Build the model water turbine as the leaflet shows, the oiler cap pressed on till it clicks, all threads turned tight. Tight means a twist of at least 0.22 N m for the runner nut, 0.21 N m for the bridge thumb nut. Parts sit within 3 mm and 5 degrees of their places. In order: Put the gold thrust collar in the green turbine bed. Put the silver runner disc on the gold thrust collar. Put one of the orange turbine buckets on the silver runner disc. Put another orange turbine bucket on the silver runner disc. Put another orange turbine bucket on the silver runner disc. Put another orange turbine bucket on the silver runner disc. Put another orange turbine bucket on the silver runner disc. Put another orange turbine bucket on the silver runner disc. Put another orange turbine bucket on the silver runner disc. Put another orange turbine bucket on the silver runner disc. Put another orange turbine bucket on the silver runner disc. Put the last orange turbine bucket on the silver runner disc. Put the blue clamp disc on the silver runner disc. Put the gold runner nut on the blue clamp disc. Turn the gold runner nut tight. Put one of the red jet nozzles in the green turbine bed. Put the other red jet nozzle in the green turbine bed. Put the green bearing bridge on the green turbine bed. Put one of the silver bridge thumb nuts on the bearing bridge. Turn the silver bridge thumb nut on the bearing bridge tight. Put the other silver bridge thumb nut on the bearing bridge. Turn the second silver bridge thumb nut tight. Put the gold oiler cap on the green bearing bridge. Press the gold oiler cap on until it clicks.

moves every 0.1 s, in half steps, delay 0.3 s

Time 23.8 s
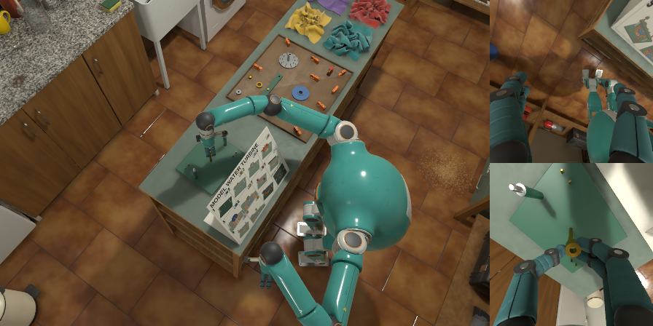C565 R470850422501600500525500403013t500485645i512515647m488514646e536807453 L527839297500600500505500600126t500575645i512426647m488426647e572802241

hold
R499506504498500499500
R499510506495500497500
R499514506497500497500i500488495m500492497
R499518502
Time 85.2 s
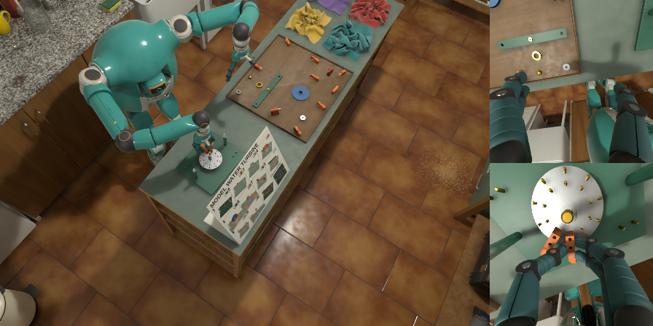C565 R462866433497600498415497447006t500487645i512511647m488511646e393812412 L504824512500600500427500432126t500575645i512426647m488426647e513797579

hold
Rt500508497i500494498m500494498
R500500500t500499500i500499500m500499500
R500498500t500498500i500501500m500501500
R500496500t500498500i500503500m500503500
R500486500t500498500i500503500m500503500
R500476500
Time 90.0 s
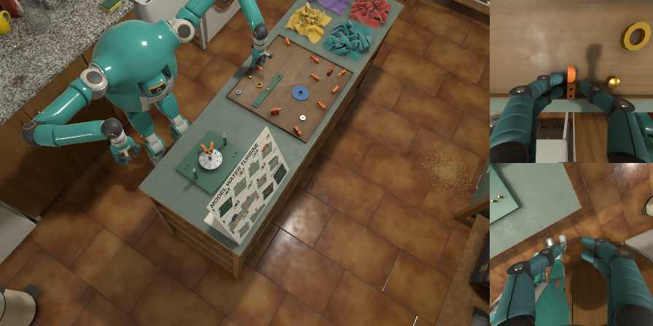C565 R388839407500600500415500447030t500476646i512523647m488523647e315792408 L528873561500600501441501420025t500522645i512480647m488480647e487775610

L502502501
Lt500495500i500506499m500506499
L500502500t500494500i500506500m500506500
L500502500t500494500i500506500m500506500
L500504500t500495500i500505500m500505500
Lt500498499i500502499m500502499
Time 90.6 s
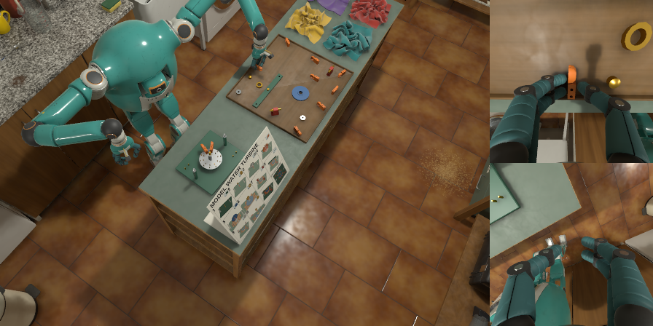C565 R388839407500600500415500447030t500476646i512523647m488523647e315792408 L528873561500600501441501420013t500516646i512486647m488486647e487775610

Lt500493496i500505497m500505497
Lt500487494i500510496m500510496
Lt500483492i500512495m500512495
L498496499t500484493i500512495
L498478496500498500500m500512495
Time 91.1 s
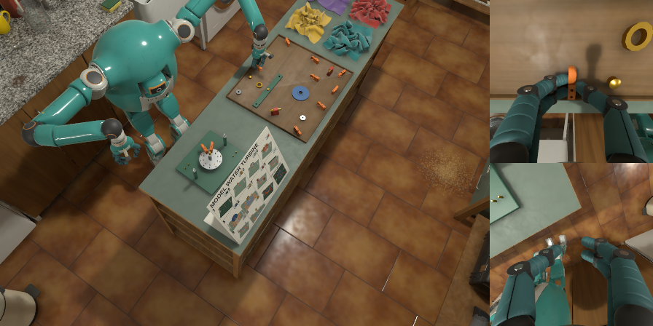C565 R388839407500600500415500447030t500476646i512523647m488523647e315792408 L528873561500600501441501420007t500513645i512489646m488489646e488775610

L496458488500492500500
L479452461500470500500
L464458430501448498500
L452474411501436498500
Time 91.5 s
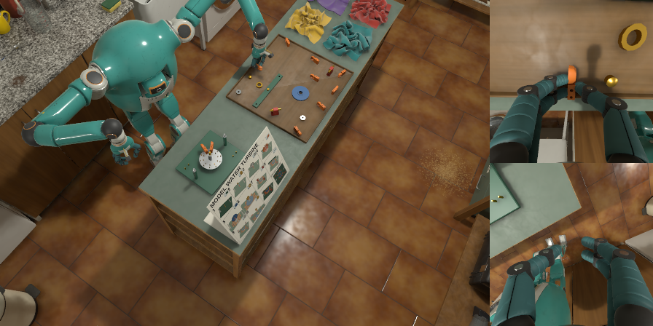C565 R388839407500600500415500447030t500476646i512523647m488523647e315792408 L527869560500600501443501418006t500513645i512489646m488489646e486773610

L449486404500430500500
L449492404500428500500
L450492403500426500500
L448492402499426497500e573596437
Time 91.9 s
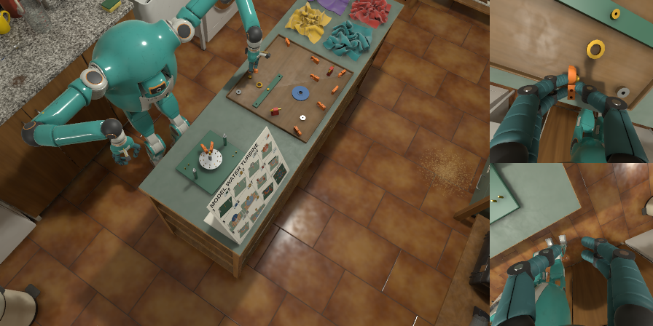C565 R388839407500600500415499447030t500476646i512523647m488523647e315792408 L518862541501600501484501401006t500513645i512489646m488489646e492779607

L450492403501426498500e568590418
L450492403500426500500
L448494402500426500500
R500498500501500498500 L448490402499428497500
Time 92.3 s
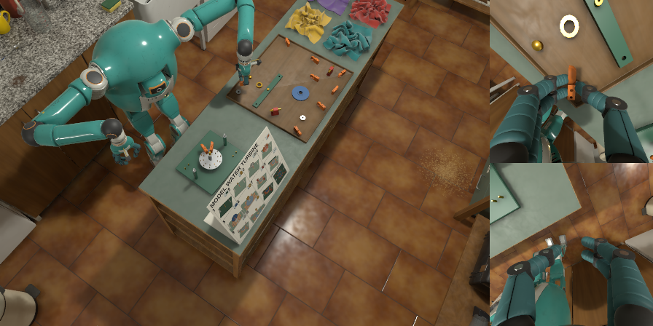C565 R388839407500600499415499447030t500476646i512523647m488523647e315792408 L507860520501600501538501408006t500513645i512489646m488489646e508798594

L447492400501426498500
R500500500 L447492403500426500500e509524376
L447492403500428500500e500498387
L448492402500426500500e490486388
